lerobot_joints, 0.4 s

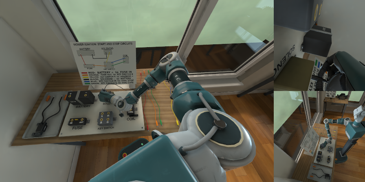R joints 72 35 -123 114 -34 -62 49, 525 -3 89, 89 -16 -42, 24 96 15, 0, tips 16 37 106, 19 56 108, 7 45 62, -10 43 56, -22 42 51. Torso joints 758. Base. Head -29 57. Camera 113 -37 645, 47 -26 -84, -48 -88 0
{"j1.pos": 72.2, "j2.pos": 34.7, "j3.pos": -122.8, "j4.pos": 114.2, "j5.pos": -34.4, "j6.pos": -62.5, "j7.pos": 49.2, "grip.pos": 0, "thumb_x.pos": 16.0, "thumb_y.pos": 36.6, "thumb_z.pos": 106.4, "index_x.pos": 18.9, "index_y.pos": 56.0, "index_z.pos": 108.3, "middle_x.pos": 6.6, "middle_y.pos": 44.8, "middle_z.pos": 62.5, "ring_x.pos": -10.4, "ring_y.pos": 42.6, "ring_z.pos": 55.9, "little_x.pos": -22.1, "little_y.pos": 42.1, "little_z.pos": 51.0, "t1.pos": 757.7, "forward.pos": 0.0, "left.pos": 0.0, "turn_left.pos": 0.0, "pan.pos": -28.6, "tilt.pos": 57.4}

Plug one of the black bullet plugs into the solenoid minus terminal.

{"j1.pos": 71.9, "j2.pos": 34.5, "j3.pos": -123.7, "j4.pos": 117.4, "j5.pos": -34.5, "j6.pos": -66.0, "j7.pos": 47.9, "grip.pos": 4, "thumb_x.pos": 15.8, "thumb_y.pos": 32.4, "thumb_z.pos": 106.5, "index_x.pos": 17.6, "index_y.pos": 59.5, "index_z.pos": 108.7, "middle_x.pos": 6.6, "middle_y.pos": 45.1, "middle_z.pos": 63.0, "ring_x.pos": -10.2, "ring_y.pos": 43.2, "ring_z.pos": 56.0, "little_x.pos": -21.6, "little_y.pos": 41.7, "little_z.pos": 51.5, "t1.pos": 758.1, "forward.pos": 0.0, "left.pos": 0.1, "turn_left.pos": 0.0, "pan.pos": -28.5, "tilt.pos": 57.3}
